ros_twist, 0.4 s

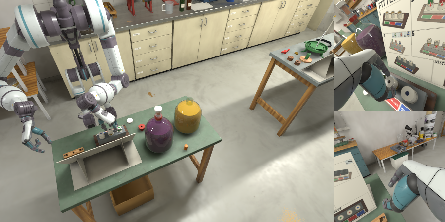R 543 -345 164, 46 47 -75, 72 -70 0, 24, tips 21 27 153, 22 89 155, 8 54 93. L 542 29 103, 0 -2 -100, -60 -80 2, 23, tips 21 -28 153, 22 -88 154, 9 -54 93. Base. Camera 1442 -16 1185, -60 31 -74, 45 89 1

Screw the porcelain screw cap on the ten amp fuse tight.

right_twist: {linear: {x: 0.000, y: 0.000, z: 0.000}, angular: {x: 0.00, y: 0.00, z: 0.00}}
right_gripper: {position: 0.024}
right_thumb: {thumb_x: 0.000, thumb_y: 0.000, thumb_z: 0.000}
right_index: {index_x: 0.000, index_y: 0.000, index_z: 0.000}
right_middle: {middle_x: 0.000, middle_y: 0.000, middle_z: 0.000}
left_twist: {linear: {x: 0.000, y: 0.001, z: 0.000}, angular: {x: 0.00, y: 0.00, z: 0.01}}
left_gripper: {position: 0.021}
left_thumb: {thumb_x: 0.000, thumb_y: -0.003, thumb_z: 0.000}
left_index: {index_x: 0.001, index_y: 0.002, index_z: 0.000}
left_middle: {middle_x: 0.000, middle_y: 0.000, middle_z: 0.000}
cmd_vel: {linear: {x: 0.000, y: 0.000}, angular: {z: 0.000}}
